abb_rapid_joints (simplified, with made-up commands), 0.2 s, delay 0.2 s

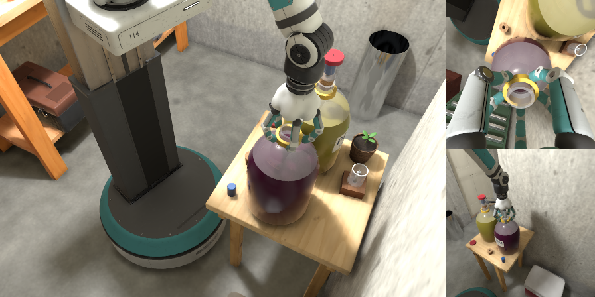R joints -9 36 108 -1 37 22, 562 78 301, -1 -2 -100, 98 -19 -1, 60, tips 0 -37 147, 35 -11 146, 23 30 147, -23 31 146, -36 -12 146. Torso joints 866. Base. Camera 863 -427 964, -45 43 -78, 70 71 -1
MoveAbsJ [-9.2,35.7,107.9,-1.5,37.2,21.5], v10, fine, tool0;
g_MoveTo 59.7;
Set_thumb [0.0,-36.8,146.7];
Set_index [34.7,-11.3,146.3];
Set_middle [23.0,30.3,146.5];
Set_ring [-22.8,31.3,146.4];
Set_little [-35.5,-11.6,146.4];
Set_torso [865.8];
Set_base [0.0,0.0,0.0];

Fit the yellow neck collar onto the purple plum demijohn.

MoveAbsJ [-9.1,36.8,107.8,-1.5,36.0,21.5], v30, fine, tool0;
g_MoveTo 45.1;
Set_thumb [0.0,-28.8,143.7];
Set_index [26.7,-8.5,143.5];
Set_middle [16.9,23.2,143.6];
Set_ring [-17.7,23.4,143.4];
Set_little [-26.6,-10.5,143.4];
Set_base [0.0,-0.1,0.0];
